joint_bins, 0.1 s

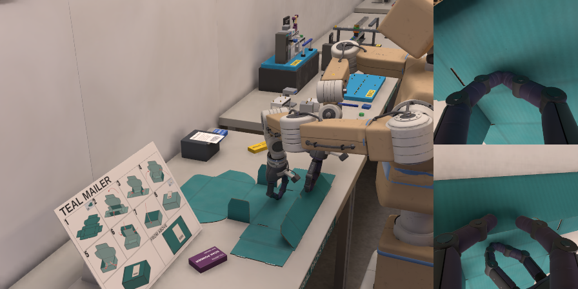R joints 93 18 -108 117 -54 -17 94, 333 -54 868, 14 33 -93, 0 94 34, 21, tips 0 -18 146, 0 19 146. L joints 79 -13 -97 47 -64 -1 39, 434 -48 817, 6 -27 -96, 34 91 -23, 0, tips 0 2 144, 0 -8 147. Torso joints 502. Base. Camera -67 1374 1662, 41 -82 -40, -90 -44 -3

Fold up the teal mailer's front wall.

128 128 128 128 128 128 127 49 128 128 128 128 128 128 128 128 128 128 128 128 128 0 128 121 124 128 138 120 128 128 128 128
